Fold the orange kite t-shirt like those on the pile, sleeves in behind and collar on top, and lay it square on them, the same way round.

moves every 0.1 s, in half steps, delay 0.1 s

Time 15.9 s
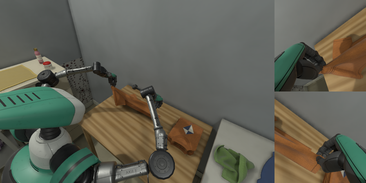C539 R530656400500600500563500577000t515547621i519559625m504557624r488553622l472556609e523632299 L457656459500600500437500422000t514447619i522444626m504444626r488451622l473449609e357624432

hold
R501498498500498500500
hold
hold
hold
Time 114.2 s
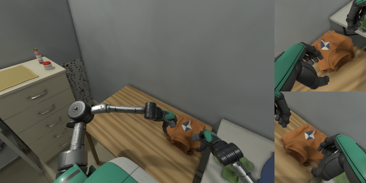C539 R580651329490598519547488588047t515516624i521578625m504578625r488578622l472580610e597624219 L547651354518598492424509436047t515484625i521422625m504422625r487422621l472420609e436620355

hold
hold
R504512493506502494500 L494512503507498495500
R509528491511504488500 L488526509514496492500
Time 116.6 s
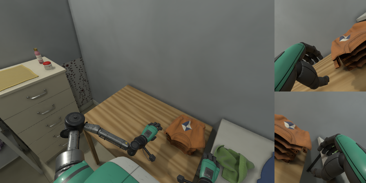C539 R592682321538574556541433562047t515516624i521578625m504578625r488579622l472580610e599647203 L536682367546574548449567446047t515484625i521422625m504422625r487422621l472420609e421642355

R501506507503502499500t500502500i500498500m500498500r500499500l500498500 L506508501503500499500t500499500i500502500m500502500r500501500l500501500
R501512514505502498500t500506499m500499500l500497500 L511514501504500497500t500497500m500503500r500503500l500503500
R502516517505502496500t501508499i499497500m500498500 L512520502505500496500t500495500i500501500m500501500
R501518519504500497500t501507499i500497500m500498500r500499500l500497500 L511518504503498495500t501488498i500504499m500502499r500503500l500503500
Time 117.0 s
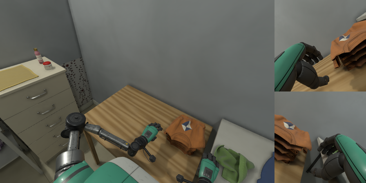C539 R592683322539572557541431560043t515518624i521577625m504577625r487581622l472578609e599648204 L537684367547573549449568447044t515483625i521423625m504424625r487423621l472421609e423643356

R498520520505500498500t500505500i500497500r500499500 L511518504502498497500t500499500i500501500m500501500
R500520521505500498500t500504500i500497500m500498500r500499500l500495500 L511518504504498497500t500493499i500505500m500504500r500503500l500503500
R500524521503502499500t500503500i500497500m500497500r501499500l500495500e502508526 L513520505505498496500t499502501i500500501m500501501r500502500
R503526527505502498500t500503500i500497500l501500500e501510530 L515522506t499500500i500504500m500504500r500503500l500503500
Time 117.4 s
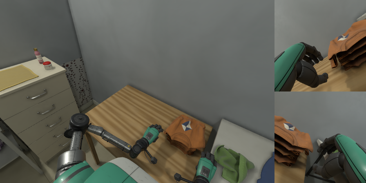C539 R592684325542569559539428557033t516526624i521573625m504574625r487586622l472576609e599650208 L539687367549570552452571449036t515476624i521426625m504426625r487426621l472425609e426646356

R506530531508502498500t500503500i500497500m500497500r500499500 L513524510502498497500t500497500m500502500
R507534536509504496500t500503500i500497500m500497500r500499500 L515524510504498497500t501488498i500507499m500504499r500503500l501503500
R511538543510504494500t500503500l501500500 L517524511504498497500t500499500i500503500m500503500e523506504
R506508510499500502500i500498500m500498500l501500500 L504506509497500501500t500495499i500503500m500503500r500503500l500503500e497498501 B500500500
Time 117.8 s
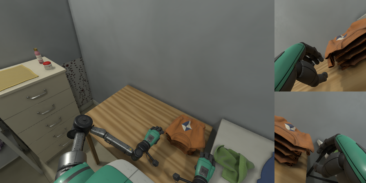C539 R590685326542568559538427557025t516530624i521569625m504570625r488584622l471578609e599650211 L542691367550567555455574451023t516469623i521432625m504430625r487430621l472428609e432649357

Rt499500500r500497500l501497500 L498498508t501490497i499506499m500505499l500502500 B500500500
R509504509500500500500t499496500i500501500r500491500l501495500 Lt501484495i499508498m500505498
Rt499493501i500502500m500501500r500488500l501494500 Li500508498m500505498
Rr500490500l501494500 Li500505499m500504499
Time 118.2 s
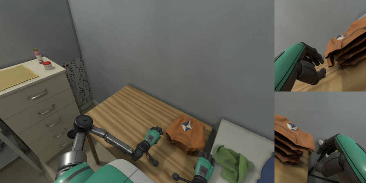C539 R590686326541570558538429559023t515530624i521568625m504569625r488581622l471580609e599649210 L541691367550568554454574450010t516461621i520438624m504435624r487432621l472431609e430649357

Rl502493500 Lt500498500m500502500
R506506510504502500500i500501500l502493500
R505506507l502493500 Li500501500
R504506505l501493500
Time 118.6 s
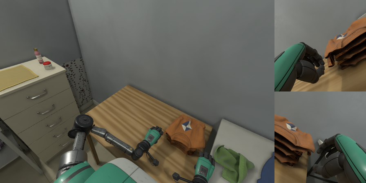C539 R591685326542569559538428558030t515524624i521570625m504570625r488571622l472575609e599650210 L542691368550568554454574450000t516455619i521442623m504438623r487433621l473431609e430649357

R503506504l501493500
R502504501l501492500
hold
R502504501 Lt499518505i500491502m500495502
Rl501492499
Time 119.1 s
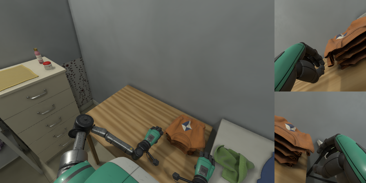C539 R591684326543568559538427557031t515524625i521570625m504570625r488571622l473574609e599650209 L542692368550568554454573450004t516458621i521441624m504437624r487433621l473431609e430649357

Rt500498500i500501500m500501500r500501500l501493499 Lt499513504i500494502m500498502r500502500l500502500
R499496502l500494499 L502502501t500507501i500496501m500498500r500499500l500499500
R494484503 L504506500t500502500i500499500m500500499r501500500l500500499
R489474503500500504500t501499500i500501500m500501500r500501500l500497500 L506508501t500503500i500498500m500497500r500497500l500497500
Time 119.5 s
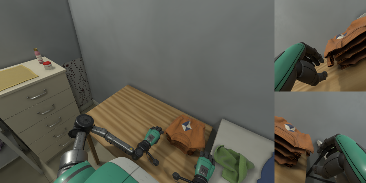C539 R591684326543569559538427557033t514523625i521571625m504571625r488571622l473570609e599650209 L542692368550568554454573450024t515473624i521433626m504434625r487433621l472431609e430649357

R489466503l500502501 L508508502t500501500i501500500m500499500r500499500l500499500
R491462500t500498500i500502500m500502500r500502500l500507501e502478501 L508506502t500502500i500498500m500498500r500498500l500498500
R490464497501500503500t500499500i500501500m500501500r500501500l499506500 L506506501502498501500m500499500l500499500
R491462495t500498500i500502500m500502500r500502500l499505500 L506506501i500499500
